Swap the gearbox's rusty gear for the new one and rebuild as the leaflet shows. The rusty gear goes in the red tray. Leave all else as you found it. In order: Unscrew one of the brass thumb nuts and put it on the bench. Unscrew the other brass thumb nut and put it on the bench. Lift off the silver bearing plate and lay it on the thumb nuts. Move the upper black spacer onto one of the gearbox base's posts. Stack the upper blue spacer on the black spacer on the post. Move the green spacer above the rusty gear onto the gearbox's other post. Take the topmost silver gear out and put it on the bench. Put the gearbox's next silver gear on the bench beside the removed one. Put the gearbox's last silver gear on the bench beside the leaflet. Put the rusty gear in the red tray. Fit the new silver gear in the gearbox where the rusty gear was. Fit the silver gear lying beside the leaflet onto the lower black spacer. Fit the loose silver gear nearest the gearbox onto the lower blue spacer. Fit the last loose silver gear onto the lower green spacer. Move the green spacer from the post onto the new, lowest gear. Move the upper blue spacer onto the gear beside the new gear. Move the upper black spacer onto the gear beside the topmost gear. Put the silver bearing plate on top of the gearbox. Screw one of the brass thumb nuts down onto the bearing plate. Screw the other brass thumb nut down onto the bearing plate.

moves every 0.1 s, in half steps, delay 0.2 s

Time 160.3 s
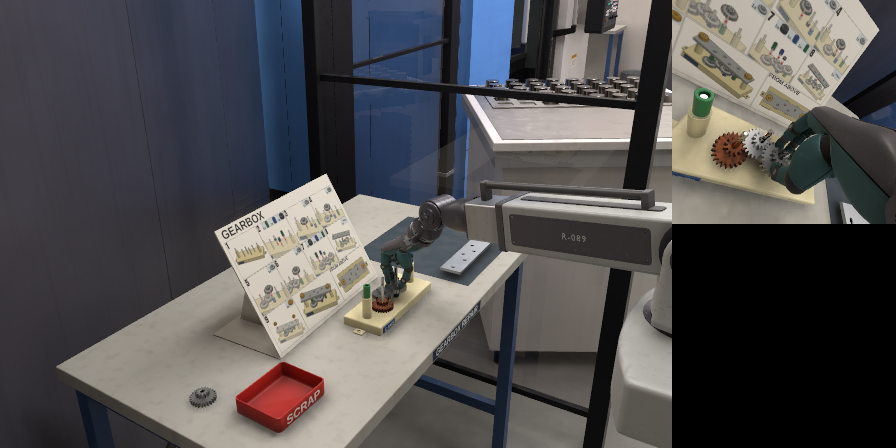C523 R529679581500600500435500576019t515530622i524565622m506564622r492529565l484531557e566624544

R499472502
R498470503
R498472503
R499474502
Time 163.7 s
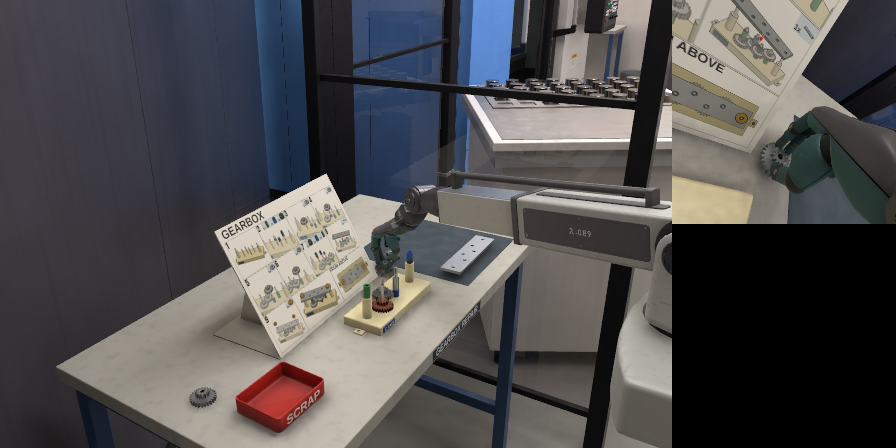C523 R526688623500600500435500576019t515531622i524565622m506565623r492528565l484531556e560633584

hold
hold
Rt500506499i499497500m500496499r500500499l500500501
Rt500501500i500499500m500501500r500500501l500500501
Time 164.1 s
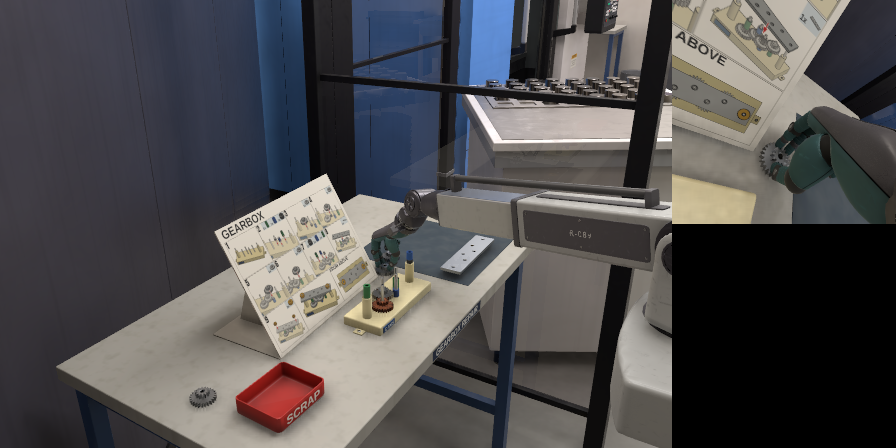C523 R526690624500600500435500576019t515531622i524565622m506565623r492528565l484531556e559635584

Rt500499500i500501500r499500500l501500500
Rr500500499l501500500
Rt500499500i500501500m500501500r500500499
Ri500501500
Rt500498500i500502500m500502500
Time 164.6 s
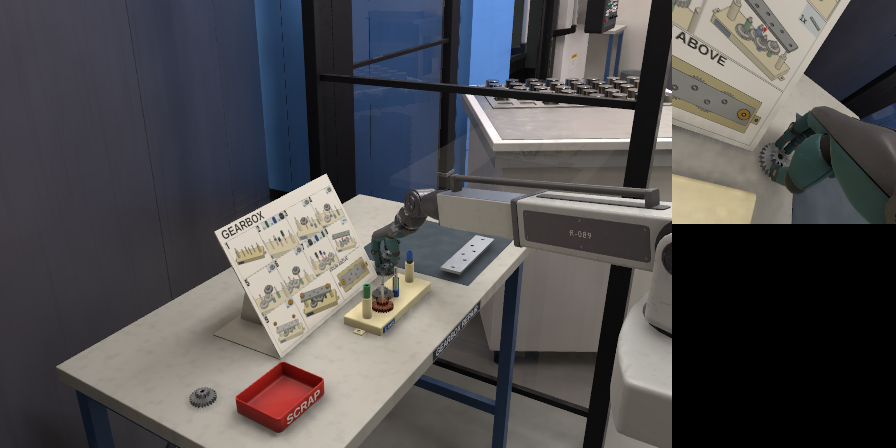C523 R526690624500600500435500576024t514529622i524567623m506567623r492528565l484531556e559635584

hold
R500500500t500499500i500501500
Rt500499500r500501505l499500506
Rr500501506l500499507
Rt501499500l499501507
R500488500r499501503l499500504
R500466500r499501503l499500503
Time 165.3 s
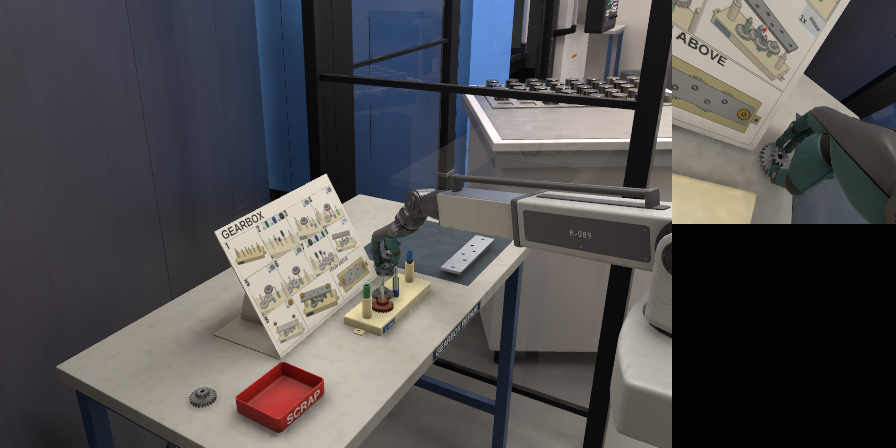C523 R526690624500600500435500576027t514527622i524569623m506569623r492529570l483530561e560635584

R500442500r499501503l500500505
R498422499r500501503
R499412495500496500500r500501503l501501504
R498410485498494499500r500501503
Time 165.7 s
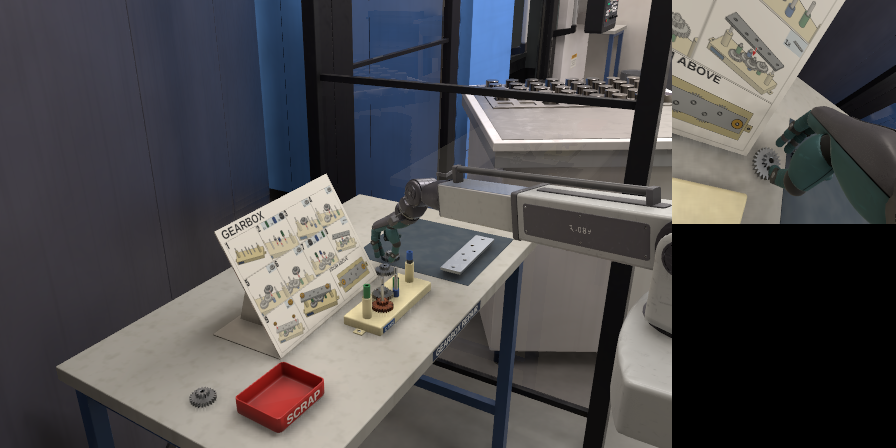C523 R526681623500600500435500576027t515526622i524569623m506569623r491530575l482531566e560629584

R496418465498488499500l500501502
R492432439500478500500l500501502
R490452419500470500500
R489474405500466500500
